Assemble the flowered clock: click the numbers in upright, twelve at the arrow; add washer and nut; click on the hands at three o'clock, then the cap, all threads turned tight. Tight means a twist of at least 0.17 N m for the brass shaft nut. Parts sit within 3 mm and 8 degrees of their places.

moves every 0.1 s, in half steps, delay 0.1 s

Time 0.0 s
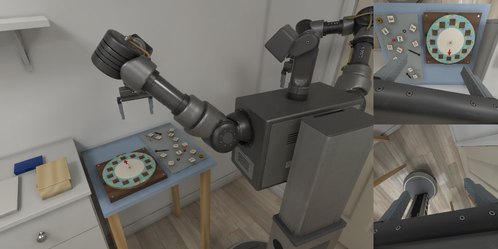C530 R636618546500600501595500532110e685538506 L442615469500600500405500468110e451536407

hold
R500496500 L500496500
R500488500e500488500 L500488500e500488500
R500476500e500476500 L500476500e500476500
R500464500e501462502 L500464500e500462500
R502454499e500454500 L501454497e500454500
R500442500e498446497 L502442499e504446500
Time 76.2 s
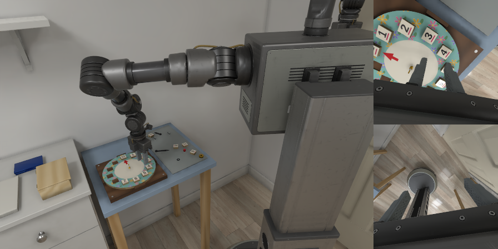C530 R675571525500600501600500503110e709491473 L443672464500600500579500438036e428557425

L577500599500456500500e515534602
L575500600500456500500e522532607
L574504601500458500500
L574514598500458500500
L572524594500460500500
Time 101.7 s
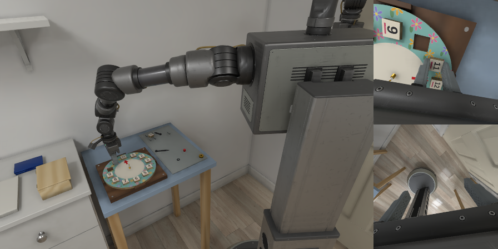C530 R676571525500600501600500503110e710491473 L403682474499600501448499585025e431568439

L503504501
L503502501
hold
hold
hold
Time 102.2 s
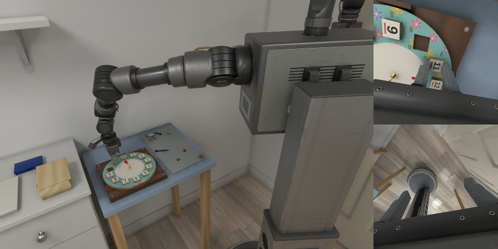C530 R675571525500600501600500503110e710491473 L403682474499600501448499585025e430567438

hold
L503500501499502498511
hold
L502500499499500498500
hold
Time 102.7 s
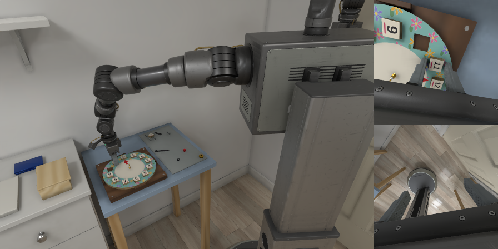C530 R675571525500600501600500503110e710491473 L403682474500600500449500586036e430567439

L500490500
L500472500
L505456509
L513450523500496500500
L524460546500494500496
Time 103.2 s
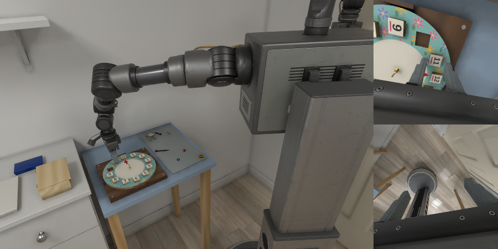C530 R675571525500600501600500503110e710491473 L404676475500600500448500585036e430565437

L537478569500490500500
L549494590500488500500
L554500603500484500500
L557502608500484500500
L558500610500484500500
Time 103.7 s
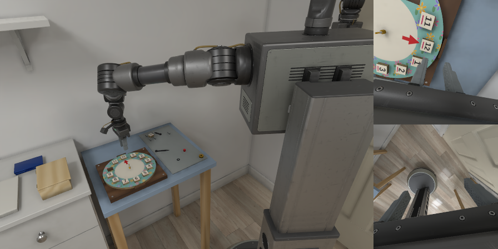C530 R675571525500600500600500503110e710491473 L415672496500600500439500579032e433567449

L557500608500484500500e534522596
L557500608500484500500
L557504608500484500500
L557514608500484500500
L557524603500486500500
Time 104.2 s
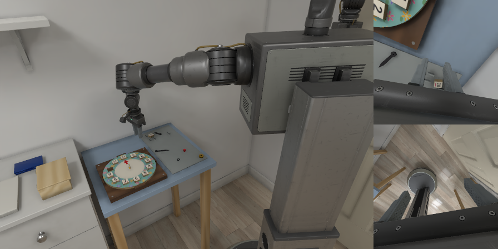C530 R675571525500600501600500503110e710491473 L427673520500600500430500571032e440572467

L553534596500486500500
L542536577500488500500
L531536558501492502500
L517526534501496502500
L506514515
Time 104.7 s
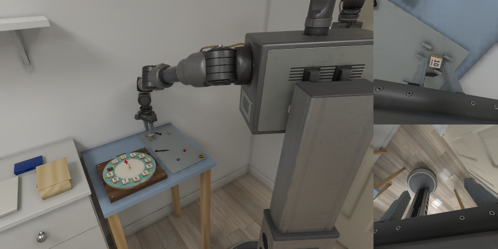C530 R675571525500600500600500503110e710491473 L438680540500600500423500564032e460581490

hold
hold
hold
L500506500500500500497
L502514499
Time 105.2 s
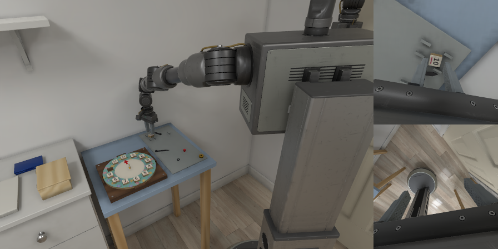C530 R675571525500600501600500503110e710491473 L438681540500600500423500564032e465583493

L502518499
L502516499
L500512500
L498510501
L498508501
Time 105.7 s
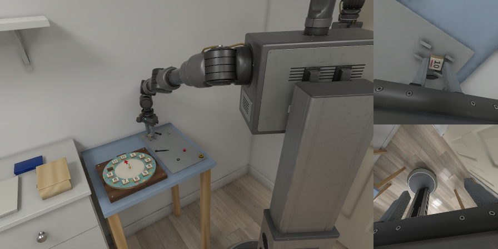C530 R675571525500600501600500503110e710491473 L438685540500600500423500564029e469586495

L498506501
L500504500
L500504500
hold
L499502498500500500471
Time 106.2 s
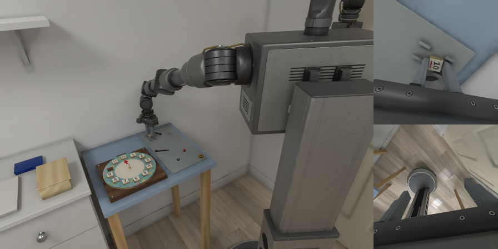C530 R675571525500600501600500503110e710491473 L438686541500600500423500564029e472589496

hold
hold
L500500500
L500498500
L500480500e484486496
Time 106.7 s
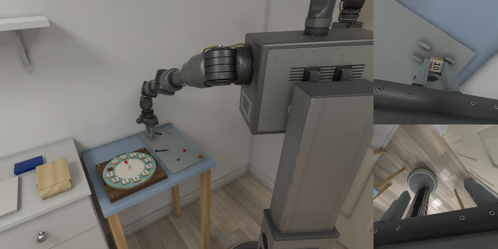C530 R675571525500600501600500503110e710491473 L438687541500600500423500564025e472589496

L500460496e448468477
L491442480e405456446
L481436458500504500500e386452418
L464440429500510500500
L454450404499512498500
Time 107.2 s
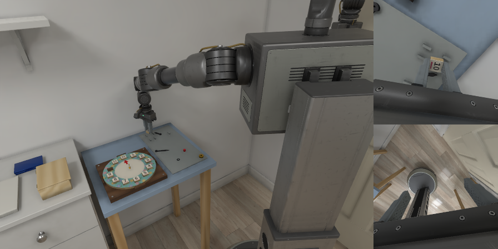C530 R675571525500600500600500503110e710491473 L436676536499600500424500565025e458582487

L445470384499514498500
L443486376499516498500
L441498373500516500500
L438500372500516500500
L438500372499516498500
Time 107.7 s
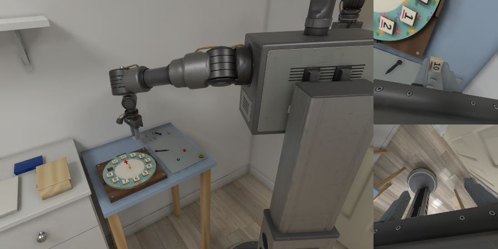C530 R675571525500600500600500503110e710491473 L422671508499600500432500574025e437573459

L438500372499516498500
L439500374500516500500
L439504374500516500500
L442516383500514500500
L449530395502512499500
